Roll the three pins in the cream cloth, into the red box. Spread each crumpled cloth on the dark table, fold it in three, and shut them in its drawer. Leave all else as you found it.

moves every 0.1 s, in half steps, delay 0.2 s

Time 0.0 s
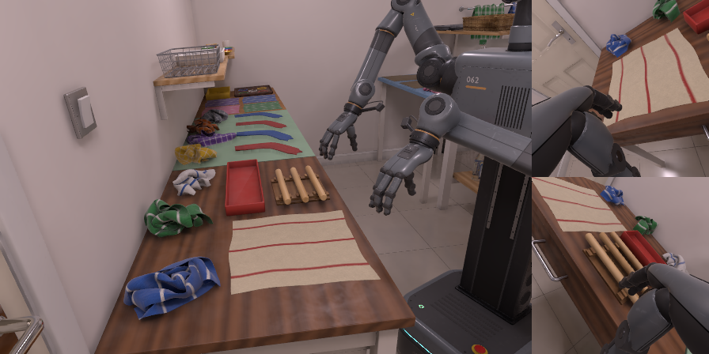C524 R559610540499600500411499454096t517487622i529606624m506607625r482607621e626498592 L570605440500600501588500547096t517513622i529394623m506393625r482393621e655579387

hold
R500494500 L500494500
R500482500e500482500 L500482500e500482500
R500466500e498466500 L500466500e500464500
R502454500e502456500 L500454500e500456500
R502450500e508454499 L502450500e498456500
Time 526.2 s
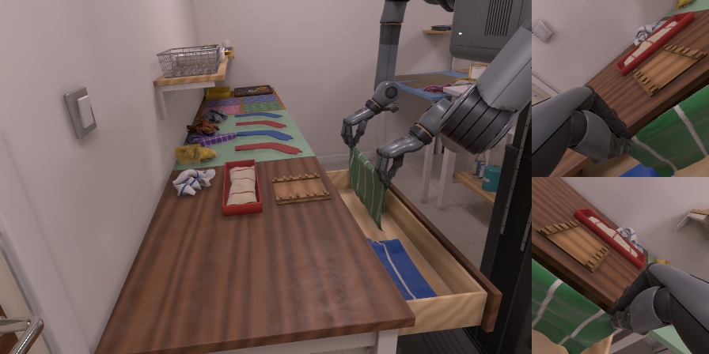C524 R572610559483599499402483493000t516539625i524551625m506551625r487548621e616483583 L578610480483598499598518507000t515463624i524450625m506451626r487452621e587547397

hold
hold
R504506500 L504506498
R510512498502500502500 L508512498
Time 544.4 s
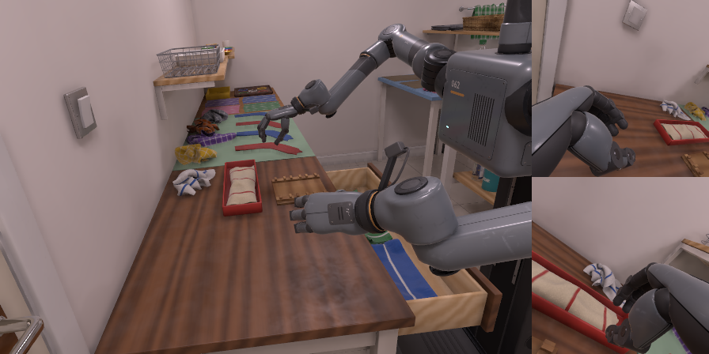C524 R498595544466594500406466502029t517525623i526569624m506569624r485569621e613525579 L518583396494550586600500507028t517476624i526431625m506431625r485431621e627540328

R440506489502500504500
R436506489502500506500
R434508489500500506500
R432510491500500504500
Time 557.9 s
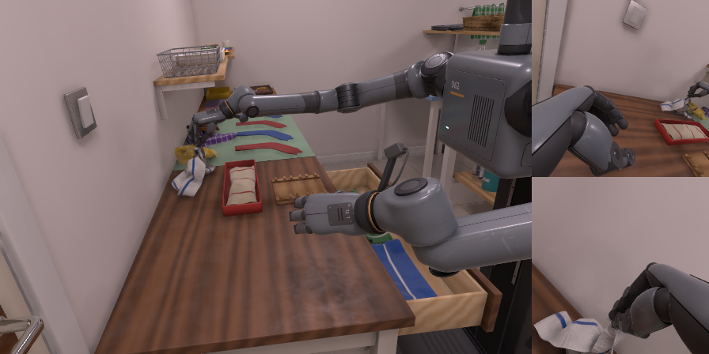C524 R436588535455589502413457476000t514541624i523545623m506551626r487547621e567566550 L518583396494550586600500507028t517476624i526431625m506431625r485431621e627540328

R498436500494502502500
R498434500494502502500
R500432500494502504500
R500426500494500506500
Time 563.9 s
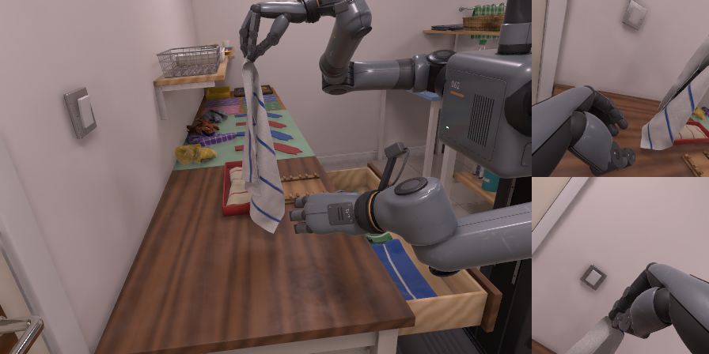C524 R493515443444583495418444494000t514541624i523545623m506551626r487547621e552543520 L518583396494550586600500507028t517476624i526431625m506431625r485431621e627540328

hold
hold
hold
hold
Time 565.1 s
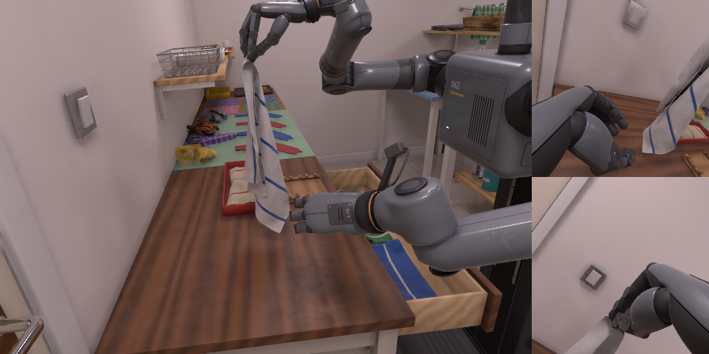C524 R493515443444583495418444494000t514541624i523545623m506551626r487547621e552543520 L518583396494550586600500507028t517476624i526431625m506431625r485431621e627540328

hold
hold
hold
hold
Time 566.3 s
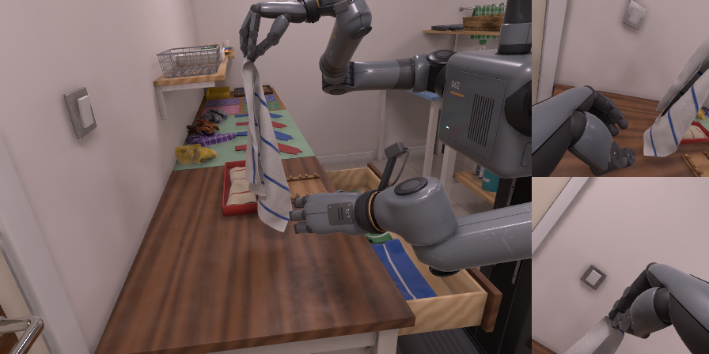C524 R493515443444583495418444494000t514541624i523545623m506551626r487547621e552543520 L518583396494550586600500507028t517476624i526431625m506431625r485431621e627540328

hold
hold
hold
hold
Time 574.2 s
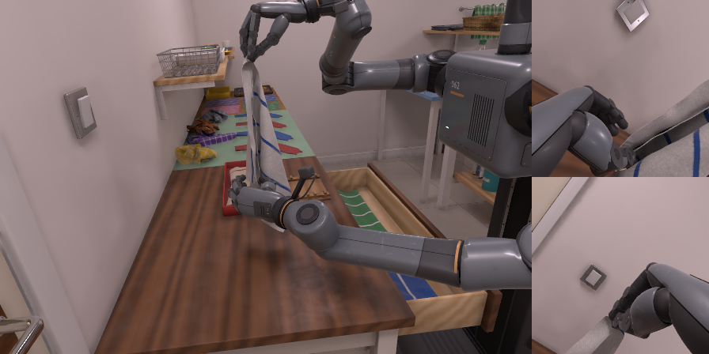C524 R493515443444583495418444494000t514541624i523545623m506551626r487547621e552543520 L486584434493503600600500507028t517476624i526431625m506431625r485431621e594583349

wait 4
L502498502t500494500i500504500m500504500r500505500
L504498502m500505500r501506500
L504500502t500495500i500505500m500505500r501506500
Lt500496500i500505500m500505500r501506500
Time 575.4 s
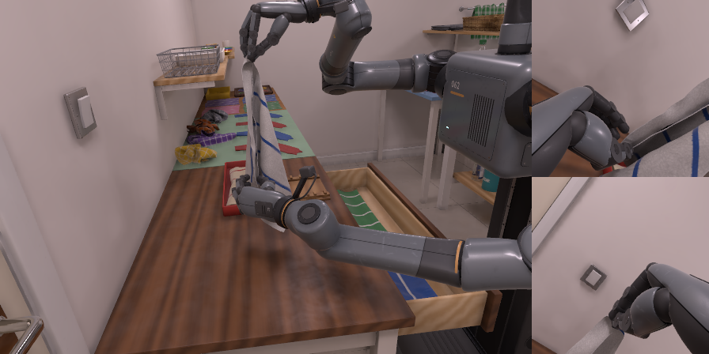C524 R493515443444583495418444494000t514541624i523545623m506551626r487547621e552543520 L487584435493503600600500507013t517468624i525438625m506438625r486440622e594583349

Lt500495500i500505500m500505500
Lt500495500i499505500m500505500r500505500
Lt500495500i499506500m500505500r500505500
Lt500495500i499506499m500506500
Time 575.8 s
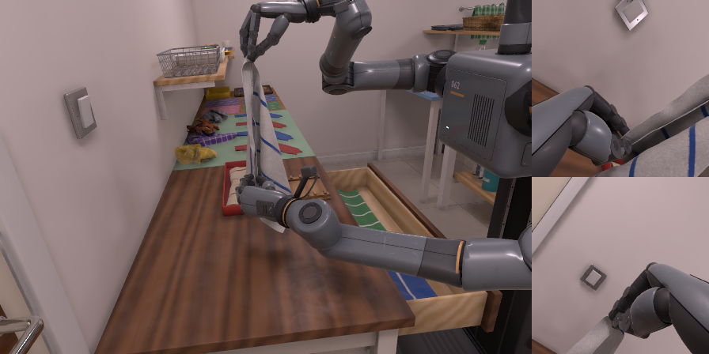C524 R493515443444583495418444494000t514541624i523545623m506551626r487547621e552543520 L488584435493503600600500507001t517462624i524445625m506445625r487448621e595584349

Lt500493499i499506498
Lt501492497i499506498m500503498
Lt502480493i499512496m500506497
Lt504471488i499518493m500509495
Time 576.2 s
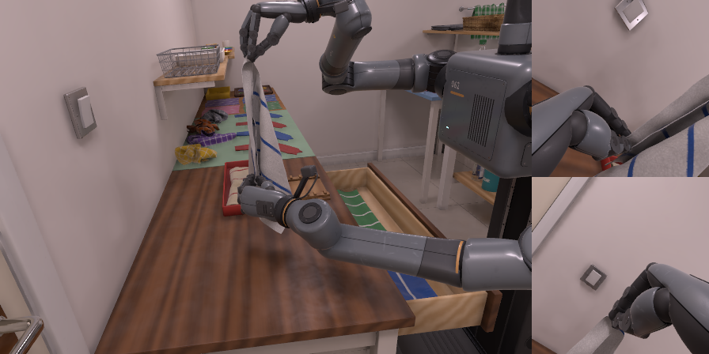C524 R493515443444583495418444494000t514541624i523545623m506551626r487547621e552543520 L488584435493503600600500507000t516462625i524448625m506449626r487452621e595584349

Lt505468485i498520491m500510494
L500500500m500509495
hold
hold
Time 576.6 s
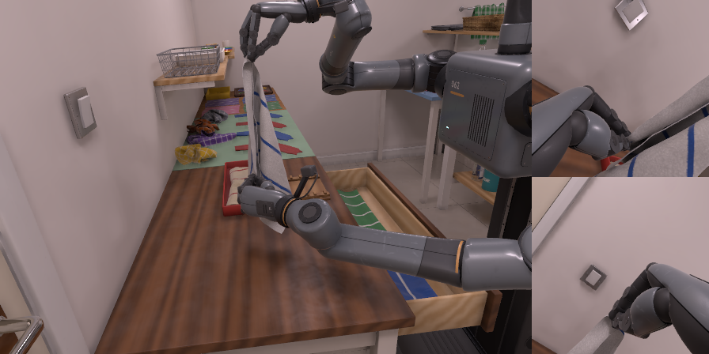C524 R493515443444583495418444494000t514541624i523545623m506551626r487547621e552543520 L488584435493503600600500507000t516458624i524450625m506450625r487452621e595584349

hold
hold
hold
hold
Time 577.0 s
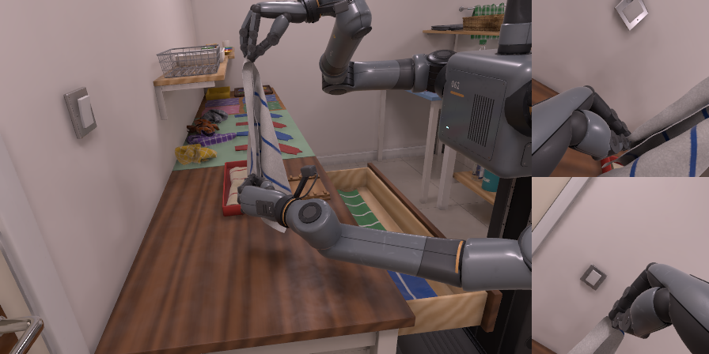C524 R493515443444583495418444494000t514541624i523545623m506551626r487547621e552543520 L487584435493503600600500507000t516458624i524450625m506450625r487452621e595584349

hold
hold
R496500504 L498496490494498502500
R492500510 L495490480488496503500
R489500512 L493488476484496503500
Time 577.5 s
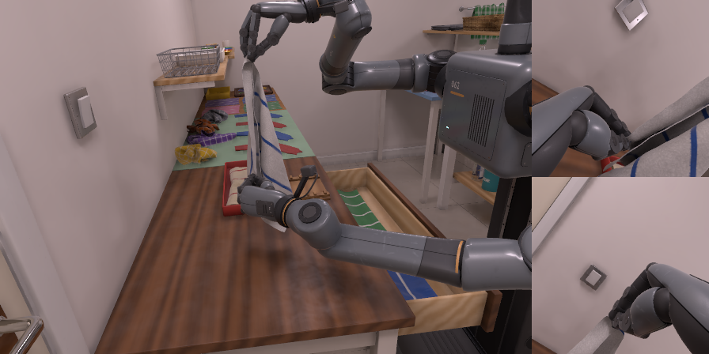C524 R493515443444583495418444494000t514541624i523545623m506551626r487547621e552543520 L487584435493503600600500507000t516458624i524450625m506450625r487452621e595583349

R489500512 L493488476484496503500
R489500512 L493486474484494505500
R489500512 L493486472482494505500
R487500511 L493482472480494505500
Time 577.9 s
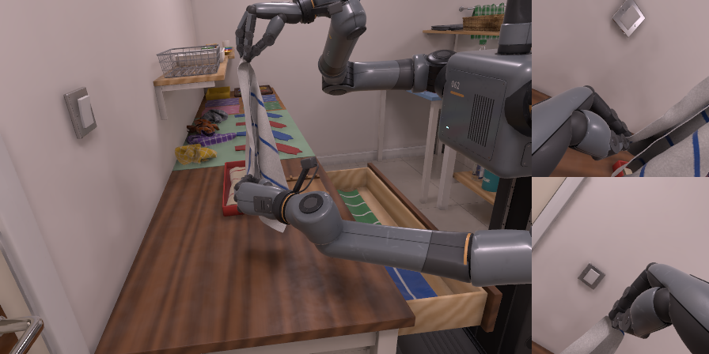C524 R490515445444583495418444494000t514541624i523545623m506551626r487547621e552544521 L486582430490513599599504510000t516458624i524450625m506451625r487452621e595577345

R487502513 L491482472480494505500
R485502513500502500500 L491482470480494505500
R485502513 L491482470478494505500
R485504511 L491478470476492505500
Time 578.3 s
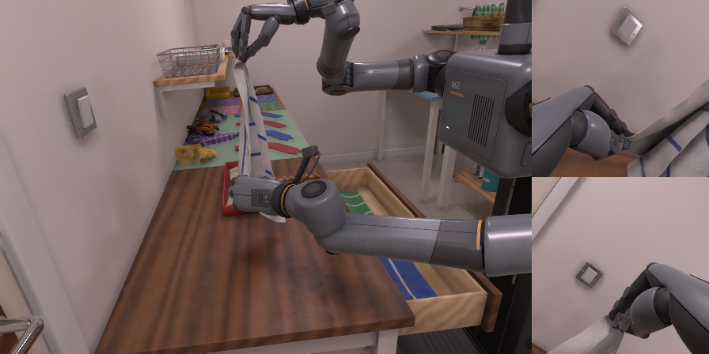C524 R488515447444583495418444493000t514541624i523545623m506551626r487547621e552544523 L484579424484526595599509514000t516458624i524450625m506451624r487452621e595568341

R485506513 L491476470476492505500
R483506513 L491476470476494505500
R483508511 L489474469476494505500
R484510509 L489472467476492505500
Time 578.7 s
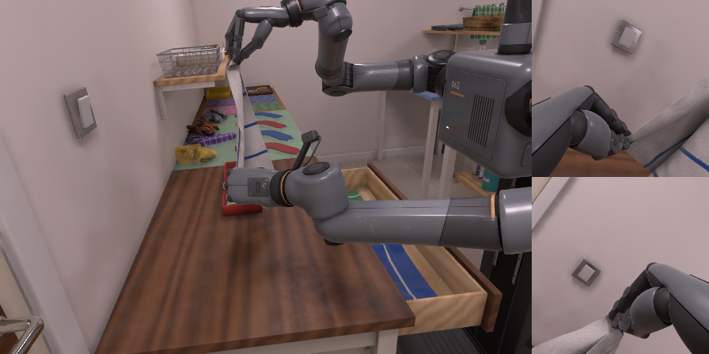C524 R484517451444583496417444494000t514541624i523545623m506551626r487547621e553545524 L482575416477543587597517517000t516457623i524449625m506451624r487452621e595556338

R484510509e503502512 L491472468476492507500
R483510511 L491472470476492507500
R483510511 L489472471474492505500
R484514509 L489468471474492505500
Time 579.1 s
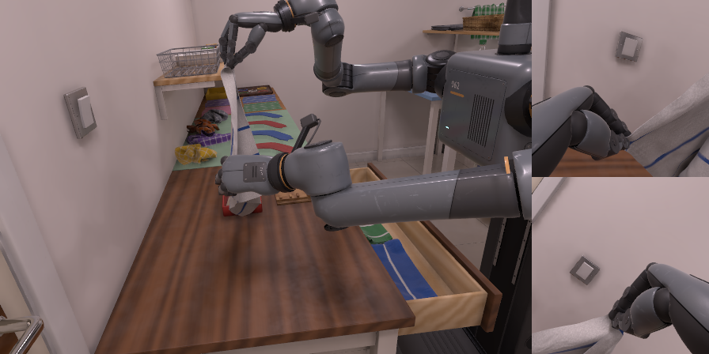C524 R480519453444583496418444494000t514541624i523545623m506551626r487547621e553546526 L479570409470557577595524519000t516457623i524449625m506451624r487452621e596542336

R482514507500500502500 L489468471474492507500
R482514505 L491470474474492507500
R484514503 L489468475474492505500
R484516503 L489468475476492505500e505440520
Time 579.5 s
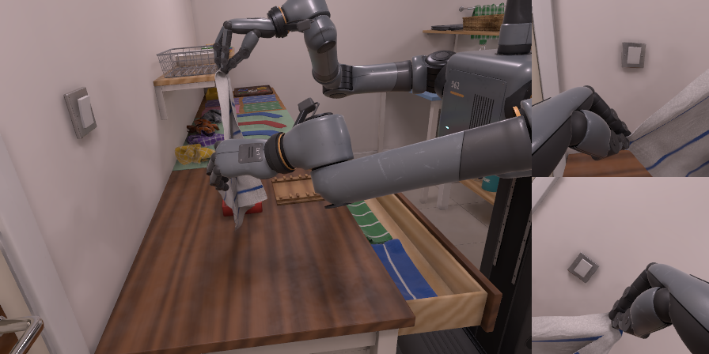C524 R477521454444582496418443494000t514541624i523545623m506551626r487547621e554548527 L477564404464567564593531519000t516457623i524449625m506451624r487452621e596527338

R484516503 L491468478476492505500e505450518
R484516503 L491472480474492505500
R484514501 L489470481474492507500
R484516501 L489468479474492507500e503462520
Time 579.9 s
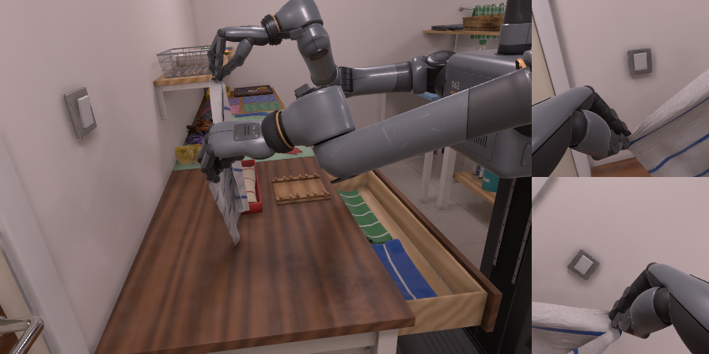C524 R473525455443582496418443494000t514541624i523545623m506551626r487547621e554549527 L474557398457576549590539518000t516457623i524449625m506451624r487452621e597514342

R484516501 L491468482476494505500e503468518
R486516501 L491470484476494505500e501472518
R486516499 L491470486478492505500e499476516
R486516497 L491472488478492505500e499482514
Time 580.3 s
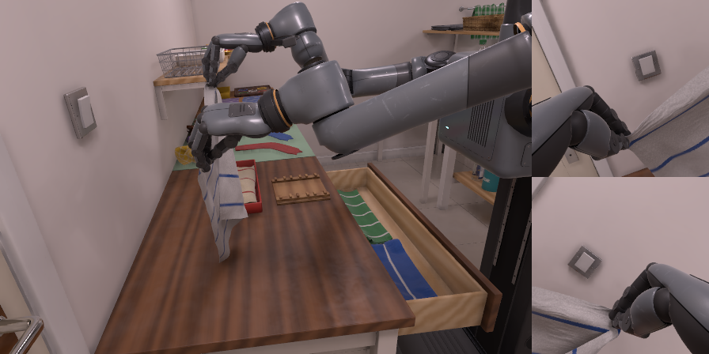C524 R469528455443582495418443494000t514541624i523546623m506551626r487547621e554551527 L472549393451582530587547514000t516457623i524449625m506451624r487452621e598506347

R486516497 L493474488478494505500e500486510
R486514497 L493474488480494505500e498490508
R488512497 L490472490482494505500e496494506
R488514497 L492476492482494503500e496496508
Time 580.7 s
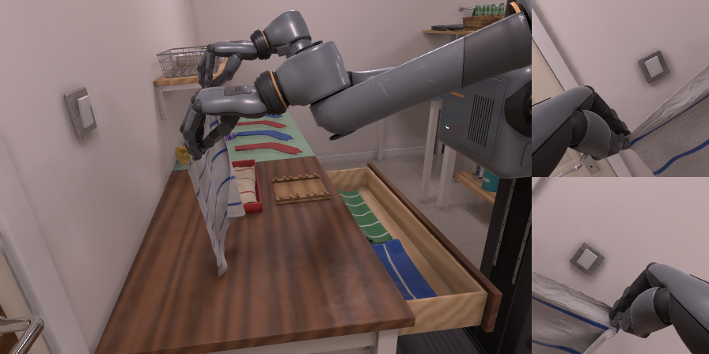C524 R466532454443582495418443494000t515542624i523546623m506551627r487547621e554552526 L469544389447583514585552511000t516457623i524449625m506451624r487452621e598502350

R488514495 L492478494482494503500e496494508
R490512496 L492478494484494503500e496494508
R492510498 L494480494486496503500e496496506
R496506500 L498488494
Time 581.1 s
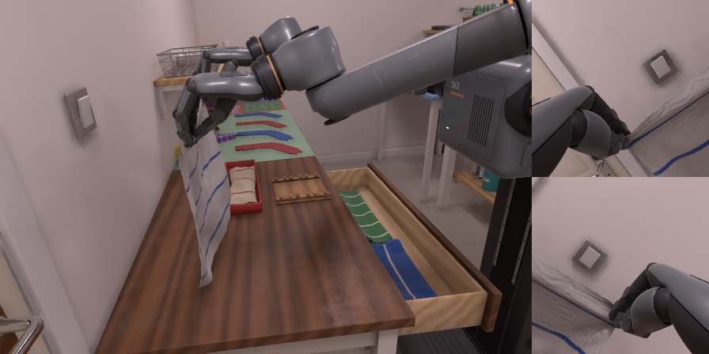C524 R463535453443582495418443494000t513542623i523545623m506552627r487547621e554553525 L468539388444583502583555508000t516457623i524449625m506451624r487452621e597500351

hold
R500498502 L500498498
hold
hold
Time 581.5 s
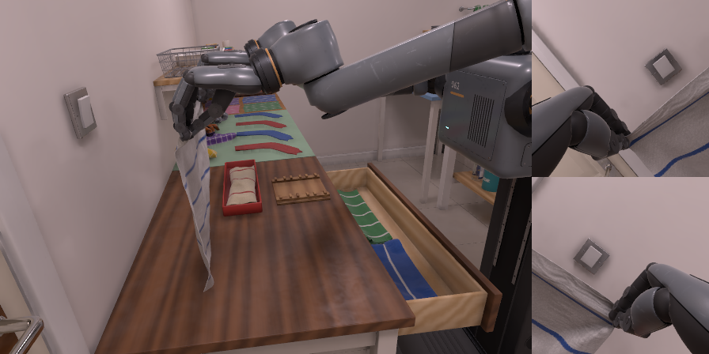C524 R462536452443582495418443494000t513542623i523545623m506552627r487547621e553554524 L467536387443582496582557506000t516457623i524449625m506451624r487452621e597500352

hold
hold
hold
hold
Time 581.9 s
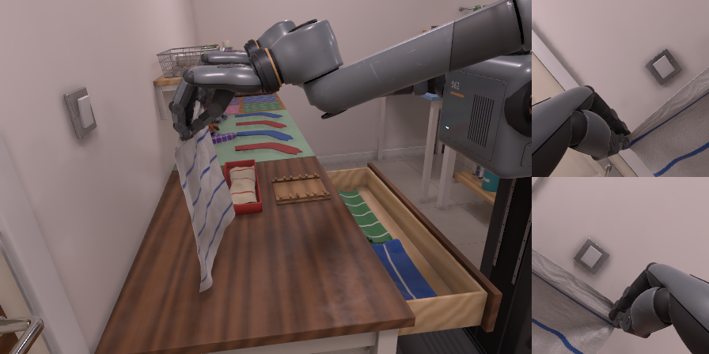C524 R462536452443582495418443494000t513542623i523545623m506552627r487547621e553553524 L467536387443582496582557506000t516457623i524449625m506451624r487452621e597500352

hold
hold
hold
hold
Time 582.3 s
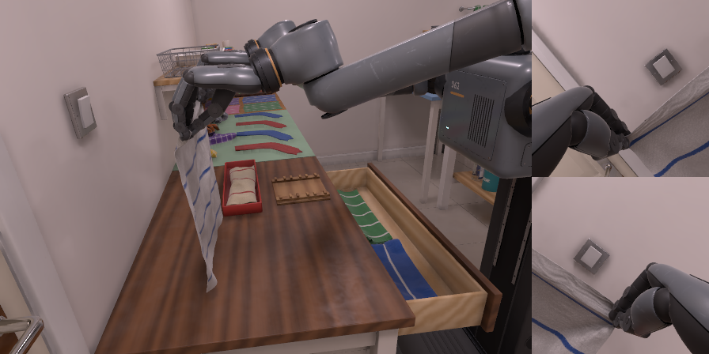C524 R462536452443582495418443494000t513542623i523545623m506552627r487547621e553553524 L467536387443582496582557506000t516457623i524449625m506451624r487452621e597500352

hold
hold
hold
hold
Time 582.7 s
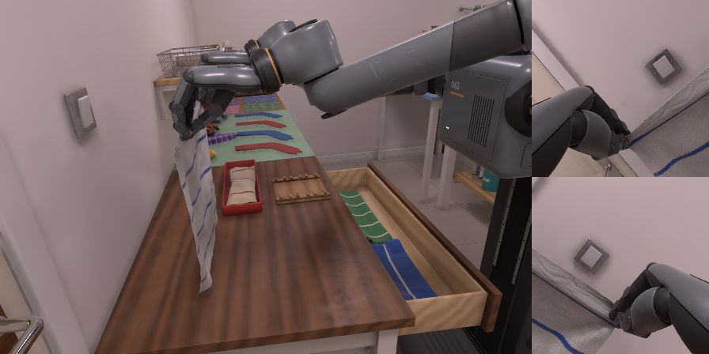C524 R462536452443582495418443494000t513542623i523545623m506552627r487547621e553553524 L467536387443582496582557506000t516457623i524449625m506451624r487452621e597500352

hold
hold
hold
hold
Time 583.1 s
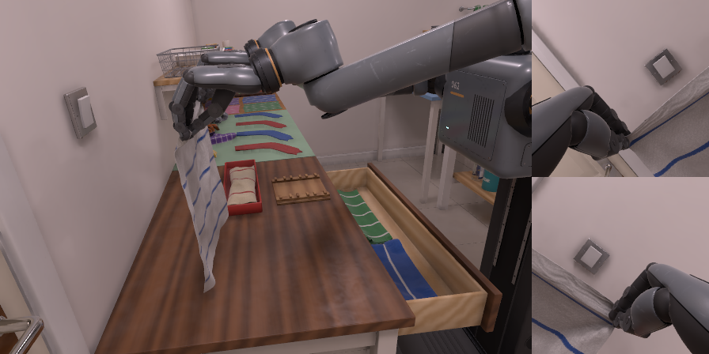C524 R462536452443582495418443494000t513542623i523545623m506552627r487547621e553553524 L467536387443582496582557506000t516457623i524449625m506451624r487452621e597500352

hold
hold
hold
hold
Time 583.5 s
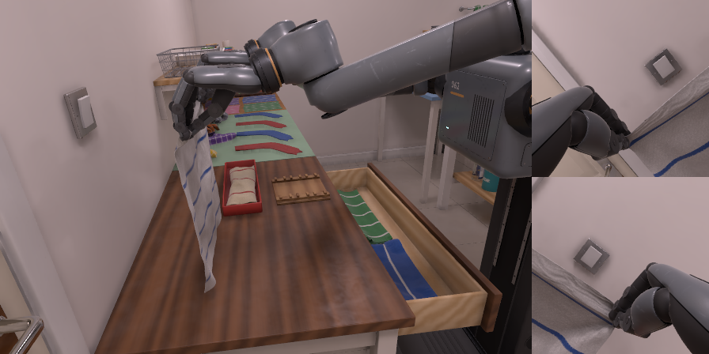C524 R462536452443582495418443494000t513542623i523545623m506552627r487547621e553553524 L467536387443582496582557506000t516457623i524449625m506451624r487452621e597500352

hold
hold
hold
hold
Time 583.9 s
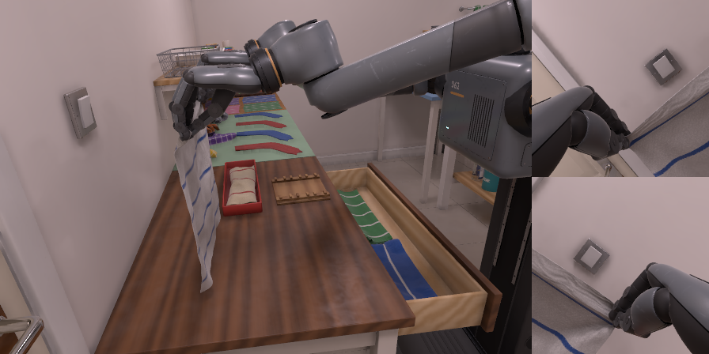C524 R462536452443582495418443494000t513542623i523545623m506552627r487547621e553553524 L467536387443582496582557506000t516457623i524449625m506451624r487452621e597500352

hold
hold
hold
hold
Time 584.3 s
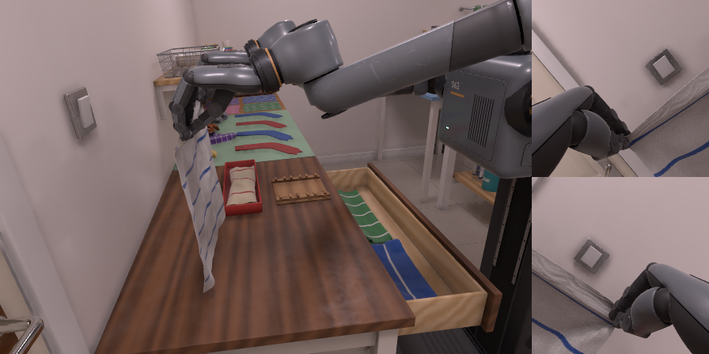C524 R462536452443582495418443494000t513542623i523545623m506552627r487547621e553553524 L467536387443582496582557506000t516457623i524449625m506451624r487452621e597500352

hold
hold
hold
hold
hold
